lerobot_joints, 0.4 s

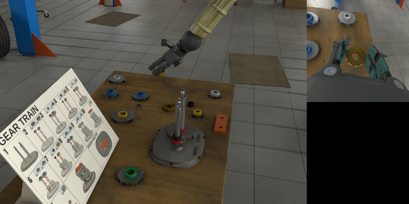R joints 144 24 -11 106 -130 -22 -49, 811 -575 84, 59 -41 -70, -58 -82 -1, 55. Torso joints 511. Base. Camera 885 859 688, -3 -88 -48, -100 3 1
{"j1.pos": 144.3, "j2.pos": 24.2, "j3.pos": -10.9, "j4.pos": 106.5, "j5.pos": -130.0, "j6.pos": -21.9, "j7.pos": -48.5, "grip.pos": 49, "t1.pos": 510.5, "forward.pos": 0.0, "left.pos": 0.0, "turn_left.pos": 0.0}

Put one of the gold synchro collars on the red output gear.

{"j1.pos": 149.6, "j2.pos": 18.8, "j3.pos": -8.4, "j4.pos": 112.9, "j5.pos": -128.7, "j6.pos": -21.6, "j7.pos": -49.2, "grip.pos": 38, "t1.pos": 510.5, "forward.pos": 0.0, "left.pos": 0.0, "turn_left.pos": 0.0}
